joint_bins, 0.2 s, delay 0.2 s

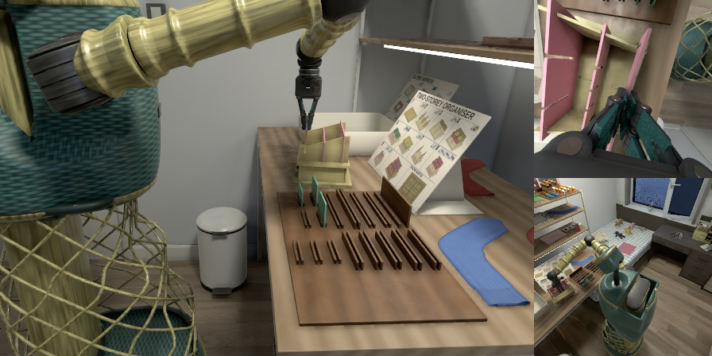R joints 109 14 72 103 106 74 11, 645 147 172, 0 0 -100, -96 29 0, 3. Torso joints 605. Base. Camera 299 -1028 460, 17 91 -37, 98 -18 1

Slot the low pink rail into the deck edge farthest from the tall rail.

127 128 127 128 127 127 128 0 128 128 128 128
